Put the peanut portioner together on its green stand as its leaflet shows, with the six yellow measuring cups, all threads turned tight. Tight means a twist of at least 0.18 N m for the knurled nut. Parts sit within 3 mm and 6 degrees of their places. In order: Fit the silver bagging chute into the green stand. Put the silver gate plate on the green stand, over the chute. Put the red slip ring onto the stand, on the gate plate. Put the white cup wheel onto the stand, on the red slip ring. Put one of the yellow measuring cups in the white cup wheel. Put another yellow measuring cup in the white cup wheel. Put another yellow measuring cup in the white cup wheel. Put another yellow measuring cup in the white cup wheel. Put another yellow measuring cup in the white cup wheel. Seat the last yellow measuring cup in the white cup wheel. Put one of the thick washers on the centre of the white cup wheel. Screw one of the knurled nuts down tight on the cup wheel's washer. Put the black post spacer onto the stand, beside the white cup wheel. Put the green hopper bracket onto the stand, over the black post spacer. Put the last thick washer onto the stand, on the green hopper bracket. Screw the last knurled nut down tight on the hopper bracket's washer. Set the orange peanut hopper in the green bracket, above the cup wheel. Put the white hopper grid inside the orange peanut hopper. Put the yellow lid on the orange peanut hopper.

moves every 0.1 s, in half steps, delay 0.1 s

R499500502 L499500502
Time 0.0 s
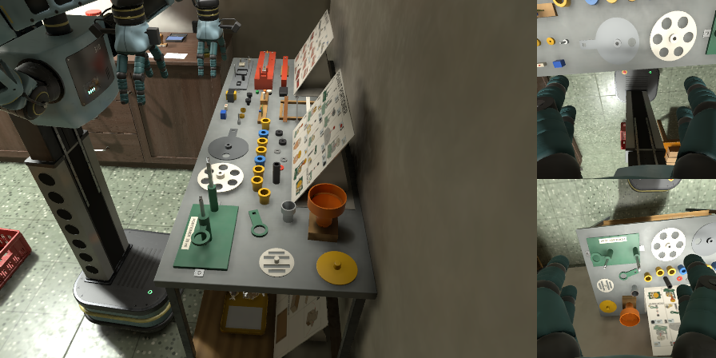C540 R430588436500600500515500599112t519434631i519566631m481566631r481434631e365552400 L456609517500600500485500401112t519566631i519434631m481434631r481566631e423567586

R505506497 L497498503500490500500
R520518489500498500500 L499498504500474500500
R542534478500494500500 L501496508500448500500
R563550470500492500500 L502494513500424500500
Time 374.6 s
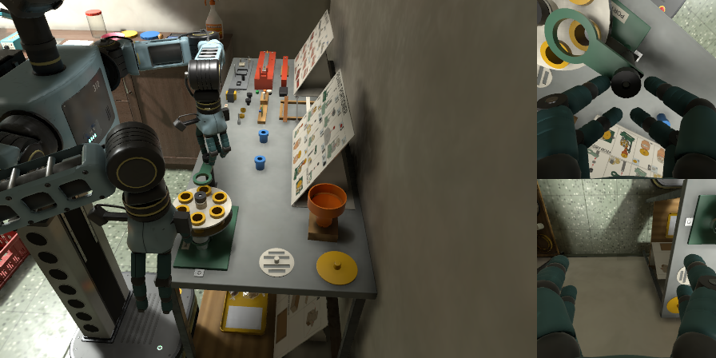C540 R457620338500600500507500600112t519434631i519566631m481566631r481434631e384580319 L462641444500600500450500587033t518525631i519476631m481488627r481512627e450598519

L499496502m500492502r500508502
L499476502r500505502
L496456502498496499500t500496500i500504500m500503501r500498501
L490454497498476499500i500505500m500503501
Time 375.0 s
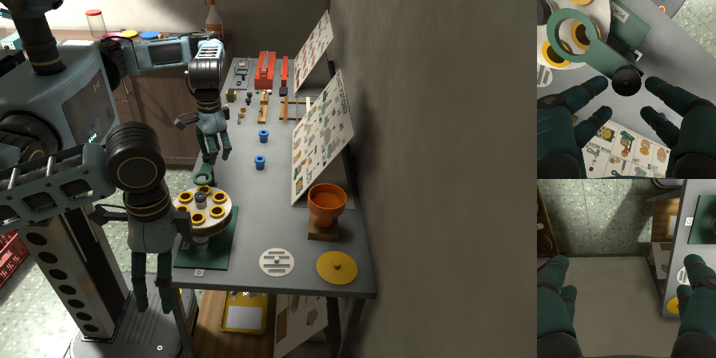C540 R457620338500600500507500600112t519434631i519566631m481566631r481434631e384580319 L462639444500600500450500587036t518526631i519474631m481476630r481524631e450598519

L484464488500452500500t500496500i500505500m500504500r500496500
L476480482500422500500t500496500i500505500m500505500r500495500
L471488478500402500500i500505500m500505500
L468496475500388500500t500496500i500505500m500504500r500496500
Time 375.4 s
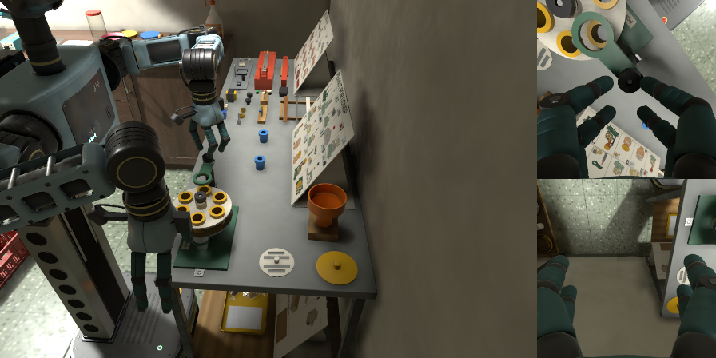C540 R457620338500600500507500600112t519434631i519566631m481566631r481434631e384580319 L460634442501600500429501570024t518520631i519480631m481481631r481519631e451594517

L464498474500380500500t500496500i500505500m500504500r500496500e503482479
L464498474500378500500i500505500m500505500r500496500
L463498473500376500500t500496500i500505500r500496500
L464500472498376499500i500505500m500504500r500496500
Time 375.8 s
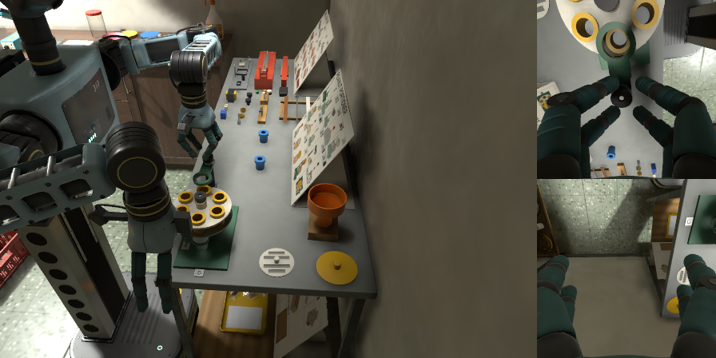C540 R457620338500600500507500600112t519434631i519566631m481566631r481434631e384580319 L455633438501600501401501513014t518516631i519486631m481486631r481515631e451592513

L464500472498376499500t500496500i500505500m500505500r500496500
L465500473498376499500t500496500i500505500r500496500
L463500473499378502500i500505500m500505500r500496500
L463498473499378502500t500496500i500505500m500505500r500496500
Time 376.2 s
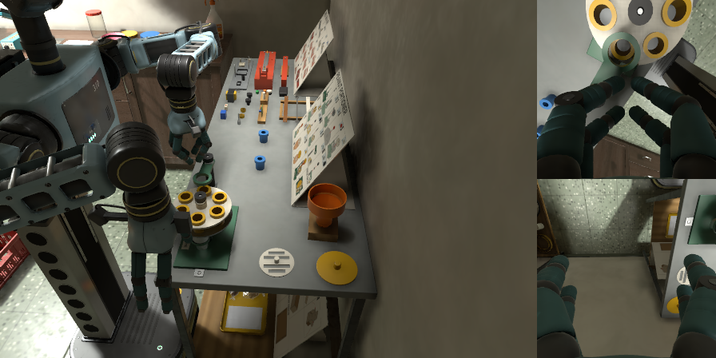C540 R457620338500600500507500600112t519434631i519566631m481566631r481434631e384580319 L450633434501600501410501456005t518512631i519491631m481491631r481511631e451589509

L464498474499378502500t500496500r500496500
L467500474500386500500r500496500
L471504478498398499500t500496500r500496500
L477520483498422499500t500499499i500504498m500504498r500497498
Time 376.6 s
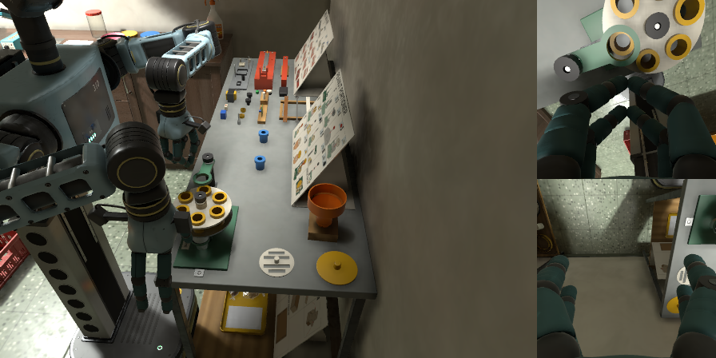C540 R457620338500600500507500600112t519434631i519566631m481566631r481434631e384579319 L445634428500600501462501407000t518508631i519494631m481494632r481507632e451587504

L482536490500444500500t500497498i500507497m500507497r500494497
L488552495500466500500r500494497
L493558499t500497499
L497548500
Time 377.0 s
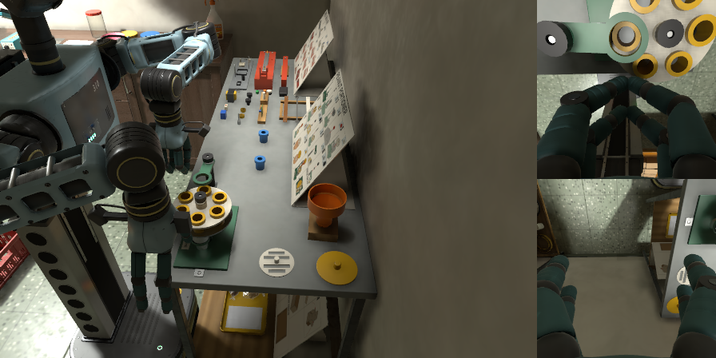C540 R457620338500600500507500600112t519434631i519566631m481566631r481434631e384579319 L442639426500600501492501400000t518508630i519495631m481494631r481507631e451587502

L502534501
L506518502
L509508502
L509502502
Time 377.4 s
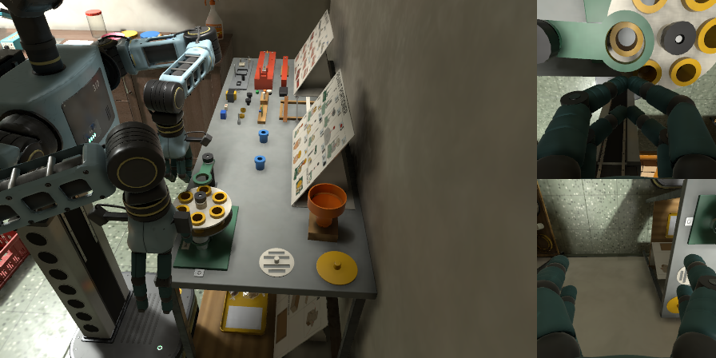C540 R457620338500600500507500600112t519434631i519566631m481566631r481434631e384579319 L443645426500600501494501400000t518508631i519495631m481494631r481507631e452590502

L509500502r500495498
L509498502i500505498
L509498502
Lm500505498
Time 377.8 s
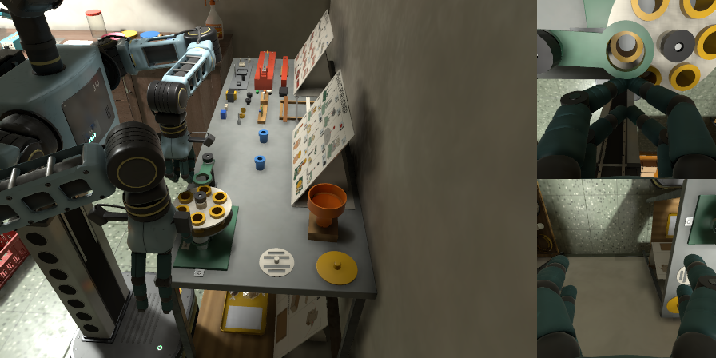C540 R457620338500600500507500600112t519434631i519566631m481566631r481434631e384579319 L444645426500600501494501400000t518508631i519495631m481494631r481507631e452590502

Lt500493497i500512494m500512494r500488494
Lt500488495i500519490m500519490r500481490
Lt500485492i500523486m500523486r500477486
Lt500484491i500525484m500526484r500475485
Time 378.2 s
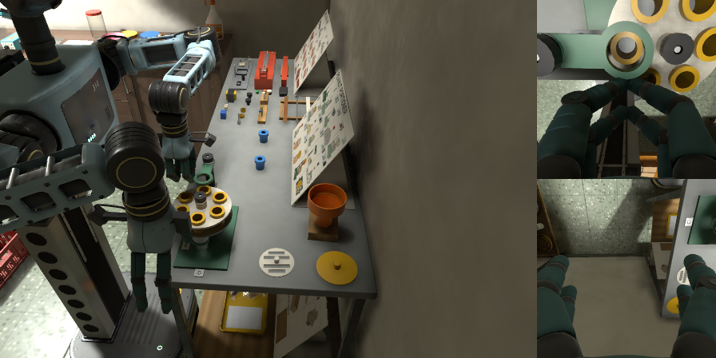C540 R457620338500600500507500600112t519434631i519566631m481566631r481434631e384579319 L445645426500600501493501400000t518507630i519496631m481495631r481506631e452590502

Li500524485
hold
L503498503
L504498501
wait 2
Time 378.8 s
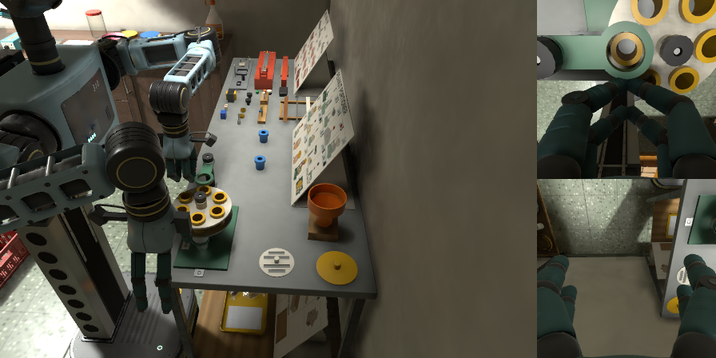C540 R457620338500600500507500600112t519434631i519566631m481566631r481434631e384579319 L445645426500600501493501400000t518506630i519496631m481496631r481506631e452590502

L500500503t500485492
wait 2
L495488503497500500500t501488494i500521487m500521487r500479488
L490474505t501500498i500504495m500505495r500495495
L489450506t500515501i500484500m500485500r500514500
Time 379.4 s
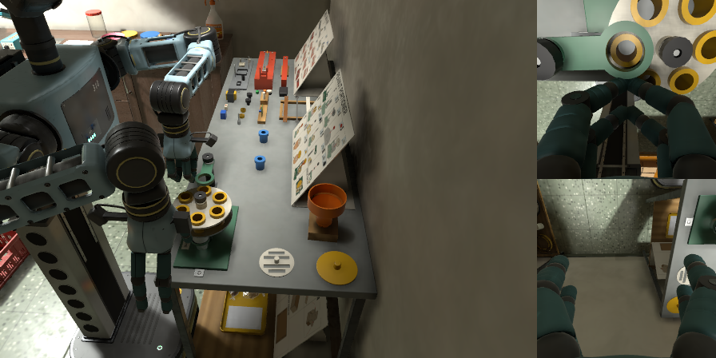C540 R457620338500600500507500600112t519434631i519566631m481566631r481434631e384579319 L446645426500600501493501400000t518506630i519496631m481496631r481506631e452590502

L495432512t500519501i500477501m500478501r500520501
L508438528
L522458545e495482540
L532478561m500495500r500505500e493488557
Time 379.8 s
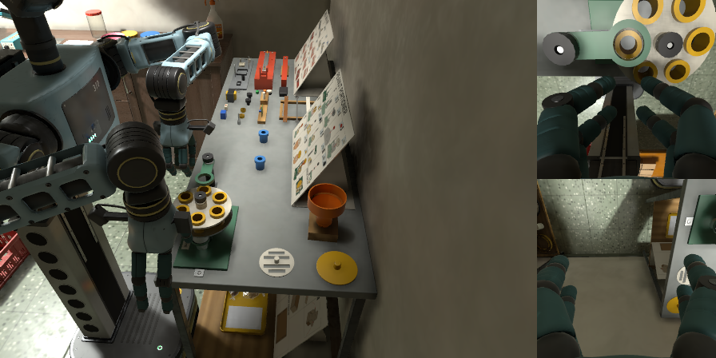C540 R457620338500600500507500600112t519434631i519566631m481566631r481434631e384579319 L445636427500600500494500400030t519524631i519478631m481478631r481522631e451587504

L538492569e492498564
L536500568
L530506560
L520516541
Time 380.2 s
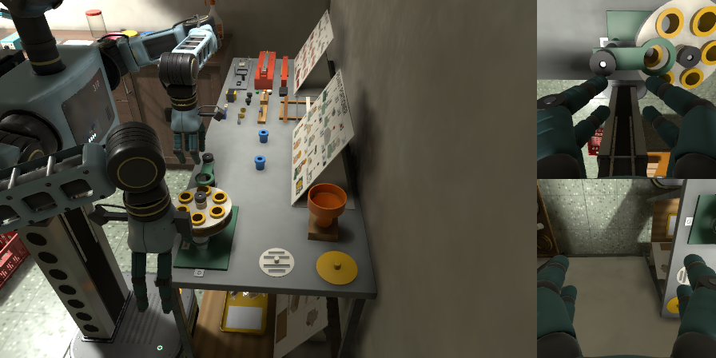C540 R457620338500600500507500600112t519434631i519566631m481566631r481434631e384580319 L451634437500600499493499400037t519526631i519473631m481474631r481526631e450586514

L509528523
L502536510
L500536506
L499526504
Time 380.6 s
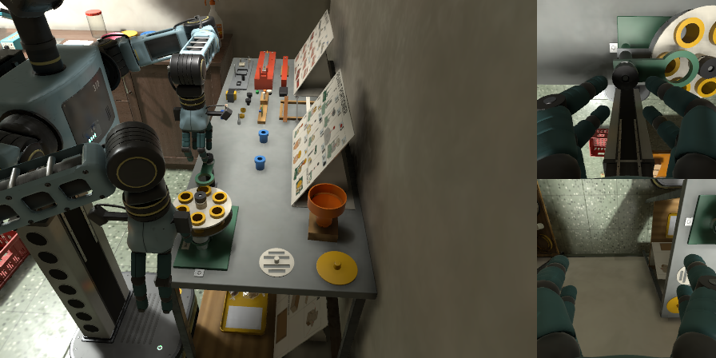C540 R457620338500600500507500600112t519434631i519566631m481566631r481434631e384580319 L453637442500600500493500400037t519526631i519473631m481474631r481527631e450588518

hold
hold
hold
hold
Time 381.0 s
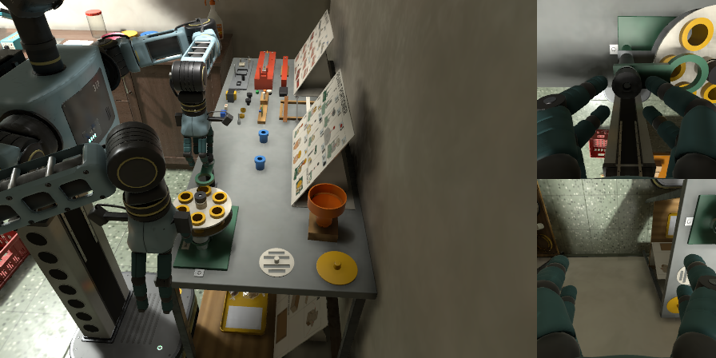C540 R457620338500600500507500600112t519434631i519566631m481566631r481434631e384580319 L454641442500600500493500400037t519526631i519473631m481474631r481527631e450590519

Lt500488500i500512500m500512500r500488500
hold
Lt500498500i500505499m500505499r500495499
Lt500492496i500515494m500514494r500487494
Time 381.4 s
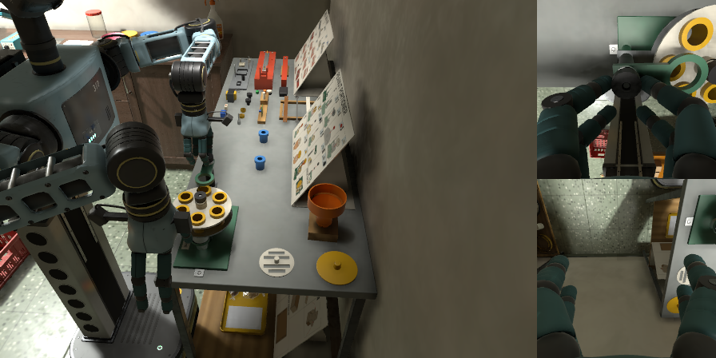C540 R457620338500600500507500600112t519434631i519566631m481566631r481434631e384580319 L454641442500600500493500400025t519520632i519479632m481483631r481518631e450590519

Lt500482491i500529485m500525486r500476487
Lt500477489i500535481m500530483r500470483
L497498503500510500500i500534481m500520487r500479487
L499498507500532500500t500475489i500536480m500520488r500479488
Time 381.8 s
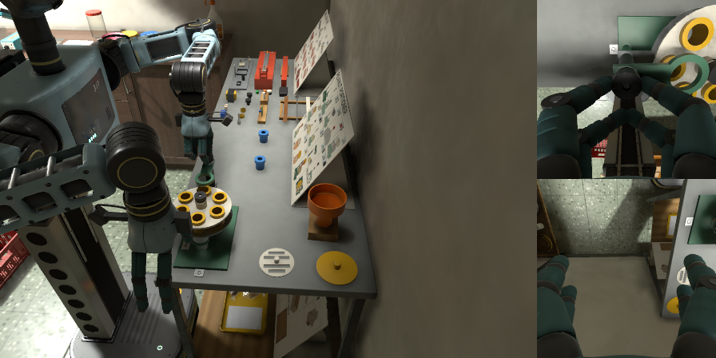C540 R457620338500600500507500600112t519434631i519566631m481566631r481434631e384580319 L454641442500600500493500400022t519519630i519481631m481495625r481506625e450590519

L499498510500550500500t500476489
L501498511498564499500
L502498513498568499500
L504498511500570500500
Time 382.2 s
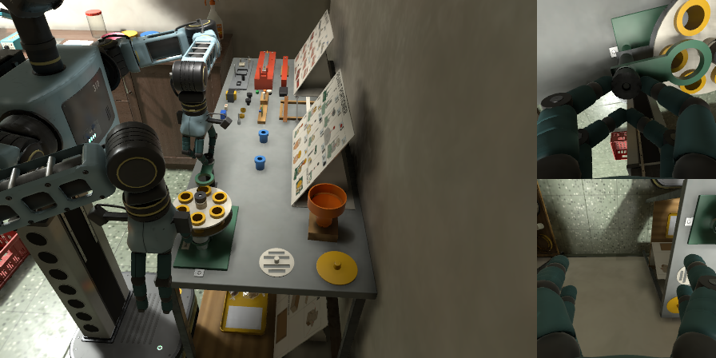C540 R457620338500600500507500600112t519434631i519566631m481566631r481434631e384580319 L454641443500600500472500404022t519519630i519481631m481495626r481505626e450591519

L504498511500570500500
L506498511500570500500
L506498511500570500500
L508498509500570500500
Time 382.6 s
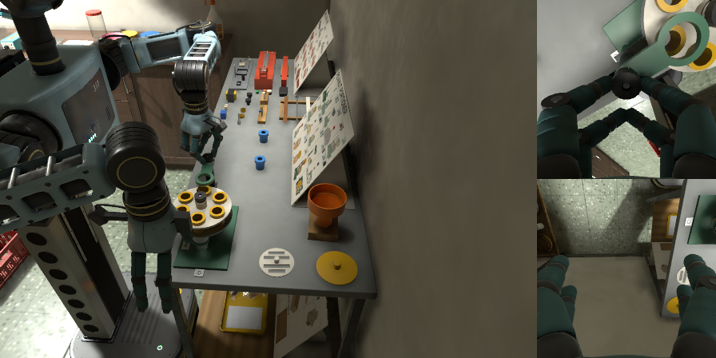C540 R457620338500600500507500600112t519434631i519566631m481566631r481434631e384580319 L455641444500600500439500421022t519519630i519481631m481495626r481505626e449592521

L509498508498572499500
L509498508498572499500
L508498507498572499500
L509498505500570500500
